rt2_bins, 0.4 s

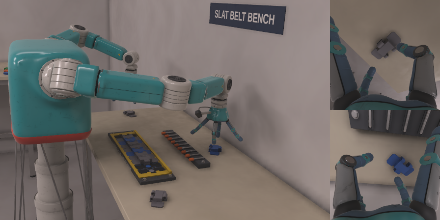R 591 -198 79, 0 1 -100, 63 78 0, 62, tips 0 -38 123, 93 0 111, 0 38 123, -92 0 112. L 434 415 80, 1 0 -100, 21 -98 0, 62, tips 0 38 123, 96 0 108, 0 -37 123, -97 0 108. Base. Camera -88 -1376 586, 35 89 -29, 93 -36 3

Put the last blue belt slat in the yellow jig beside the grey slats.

0 136 128 128 128 128 132 129 128 128 128 128 128 128 128 128 128 128 128 128 128 128 128 128 128 128 130 128 128 128 128 128 128 128 128 128 128 128 128 128 128 128
